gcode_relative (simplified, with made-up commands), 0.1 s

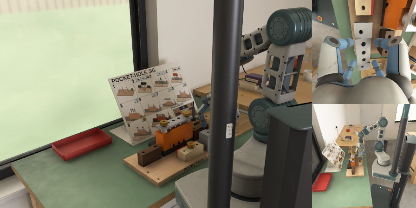R 399 -86 83, 10 4 -99, 91 -40 8, 79, tips 0 -49 158, 49 0 157, 0 49 157, -49 0 158. Base. Camera -545 454 609, 89 -27 -37, -31 -95 -4

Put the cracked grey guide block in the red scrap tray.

G91 G1 X-0.1 Y0.4 Z-7.7 A0.0 B0.0 C0.0 S80.2
